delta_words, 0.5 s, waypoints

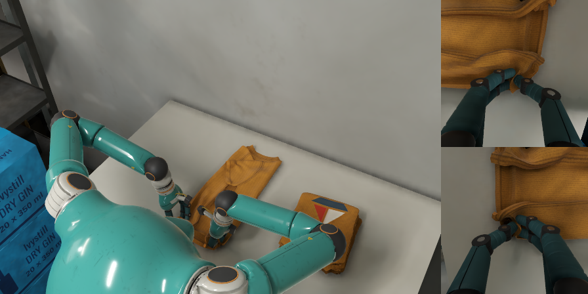R -77 1306 926, -19 97 16, 50 -4 87, 0, tips 0 -3 145, 12 10 148, -12 11 145. L -188 1307 1009, 24 97 -8, -50 5 -86, 0, tips 0 6 144, 12 -7 147, -12 -13 145. Camera 1327, -3 70 72, 100 5 0

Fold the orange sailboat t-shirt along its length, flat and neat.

R right 1 up 10 away 1 tipaway 0t500527481i500472485m500483492 L left 1 up 8 away 1 tipaway 0t500473483i500525486m500519491
